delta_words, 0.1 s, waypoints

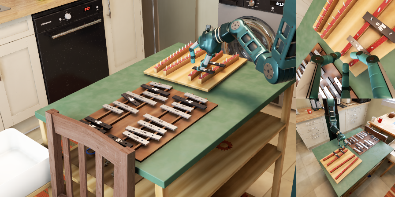R 175 707 1557, -36 89 29, 81 45 -38, 30, tips 0 -24 153, 20 12 153, -20 12 153. Base. Camera 802, -2 48 87, 100 5 0

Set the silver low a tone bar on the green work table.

R left 22 up 10 near 40 tipaway 14 ccw 14 tipright 6 open 1t500500500i500500500m500500500 B500500500
